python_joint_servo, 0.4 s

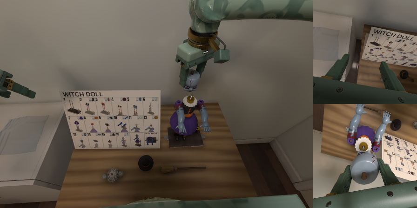R joints 114 33 -105 102 135 -99 66, 458 -134 379, 0 1 -100, -50 87 1, 55. L joints 55 83 -40 121 113 -101 -118, 425 395 374, 34 -4 -94, -9 -100 1, 68. Torso joints 392. Base. Head -3 52. Camera 123 -4 682, 61 -4 -79, -6 -100 0
right.servo_j([1.989, 0.569, -1.834, 1.773, 2.363, -1.724, 1.156])
right.gripper.move(0.055)
left.servo_j([0.961, 1.441, -0.699, 2.115, 1.968, -1.763, -2.054])
left.gripper.move(0.068)
torso.move(0.392)
base.move(0.000, 0.000, 0.000)
head.move(-0.057, 0.908)

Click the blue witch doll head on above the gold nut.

right.servo_j([1.997, 0.578, -1.839, 1.795, 2.365, -1.725, 1.170])
right.gripper.move(0.045)
left.servo_j([0.960, 1.441, -0.698, 2.115, 1.968, -1.762, -2.053])
